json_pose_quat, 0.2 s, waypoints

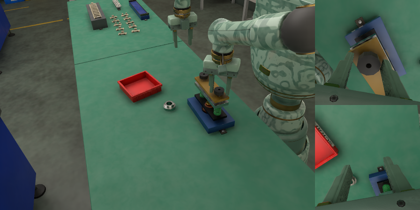R 376 -261 212, 0 0 -100, -99 12 0, 52. L 372 46 161, -1 1 -100, 73 -69 -1, 45. Base. Camera 774 669 687, -21 -75 -62, -94 33 -8
{"right": {"position": [0.376, -0.261, 0.212], "rotation": [0.001, -0.662, 0.749, 0.000], "gripper": 0.052}, "left": {"position": [0.372, 0.046, 0.161], "rotation": [0.005, -0.918, -0.396, 0.004], "gripper": 0.045}, "base": [0.000, 0.000, 0.000]}

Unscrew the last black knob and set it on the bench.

{"right": {"position": [0.377, -0.261, 0.212]}, "left": {"position": [0.371, 0.046, 0.161], "rotation": [0.002, -0.977, -0.214, 0.005]}}
